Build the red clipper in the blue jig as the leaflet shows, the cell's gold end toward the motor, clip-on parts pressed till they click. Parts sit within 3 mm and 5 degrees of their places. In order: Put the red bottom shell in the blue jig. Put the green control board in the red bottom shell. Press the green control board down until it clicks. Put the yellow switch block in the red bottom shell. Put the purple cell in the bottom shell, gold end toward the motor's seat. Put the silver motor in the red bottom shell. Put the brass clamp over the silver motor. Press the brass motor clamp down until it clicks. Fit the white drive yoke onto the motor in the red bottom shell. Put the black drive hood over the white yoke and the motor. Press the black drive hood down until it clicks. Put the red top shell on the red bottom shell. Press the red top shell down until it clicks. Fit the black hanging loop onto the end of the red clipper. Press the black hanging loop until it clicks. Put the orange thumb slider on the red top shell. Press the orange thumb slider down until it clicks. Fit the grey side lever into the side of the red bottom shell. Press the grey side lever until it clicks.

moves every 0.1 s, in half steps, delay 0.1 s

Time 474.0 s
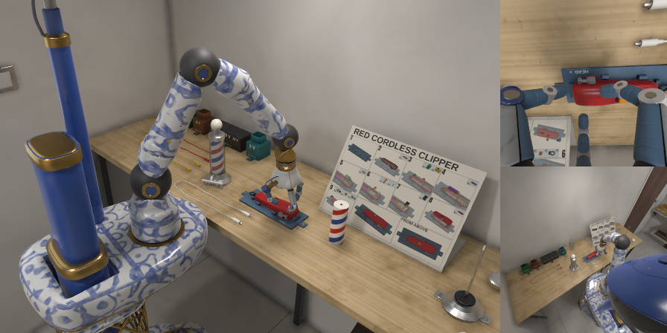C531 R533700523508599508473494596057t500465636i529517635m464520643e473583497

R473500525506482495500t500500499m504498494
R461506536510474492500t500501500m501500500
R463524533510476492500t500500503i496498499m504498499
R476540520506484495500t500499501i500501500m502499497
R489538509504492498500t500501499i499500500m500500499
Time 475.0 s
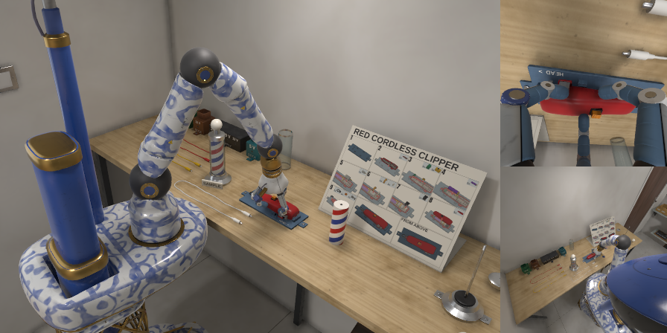C531 R525708530512598518454489588049t500468633i528516634m472517633e474583496

R500514500t500498501m499500501
Rt500498502m499500502
hold
Rm500499503
Rt500497503m500499504
hold
Rm499499504
R500514500t500497503m499499504
R500520500t500496503e515508510
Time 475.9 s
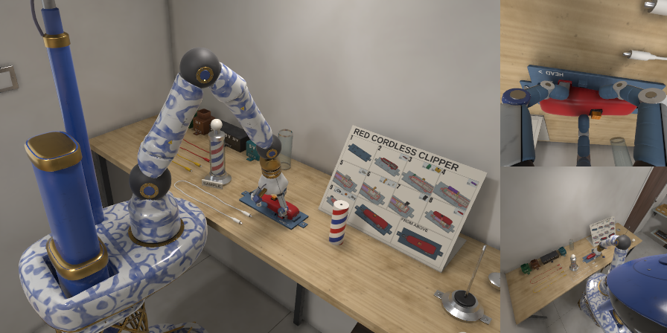C531 R525709530513598518454490588050t500468633i529517634m471517633e474583496

R500524500
R502530501m499499505
R502532501
Rt500495505
Rm500499507
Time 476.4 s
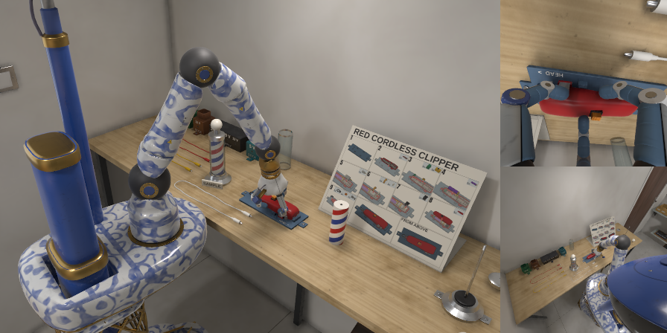C531 R525709530514597519454490588050t500468632i529517634m470517631e474583497

hold
Rt500494506m500499508
hold
hold
R502524501t500493506m499499508
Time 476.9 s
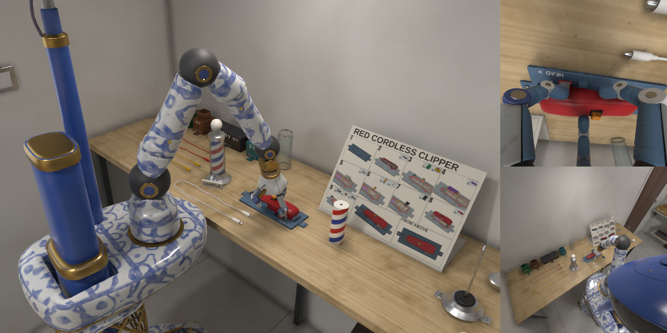C531 R525709530515597519454490588050t500468633i529517634m471517632e474583497

R502516501
R500508500t500493505
R501502498
R501498498t500494502m499501505
R503494499m498502504
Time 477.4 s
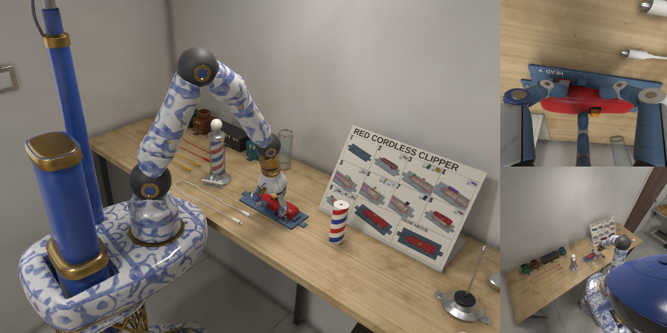C531 R525707530513597518454489588051t500464637i529517634m472515637e472582497

Rt500498499m498502502
Rt500504497m498502500
Rt500505497m497502499
Rt500504499m499501497
Rm501499496
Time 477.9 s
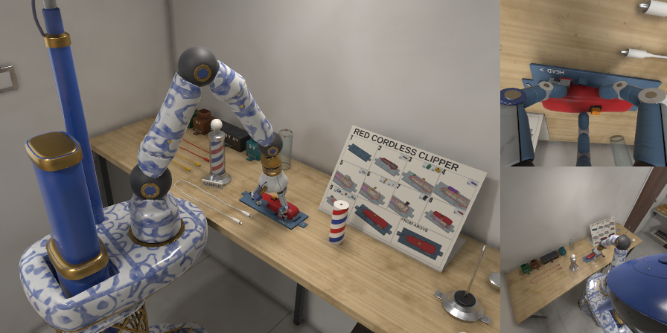C531 R525707530511598518454489588053t500465635i529517634m469518639e472582497

Rt500501500i502501502m500500498
R498492499t500497505i507504510m494503507
R498480499t500489511i512507512m489506511
R491452496496500502500t500484510i514508509m486508509
R480420491492500504500t500482505i514508503m486508503
R458402481486500510500t500482501i514508500m485509500
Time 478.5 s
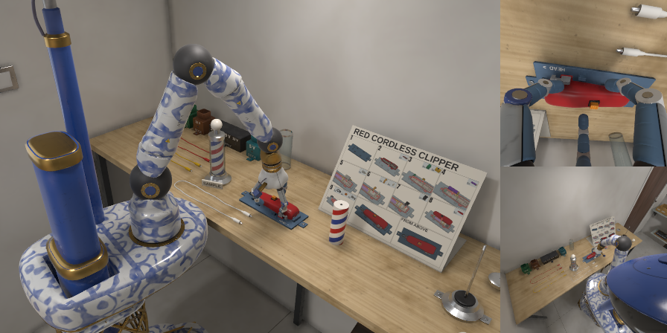C531 R524702530511598517454490588076t500456645i541523646m459523646e468580496

R431400470478500514500t500481500i515509500m485509500
R433424471477500516500t500481500i516509500m484509500
R453458480482500512500t500485501i516509500m485509500
R478484490490500508500t500489501i512507500m488507500
R491494496t500492500
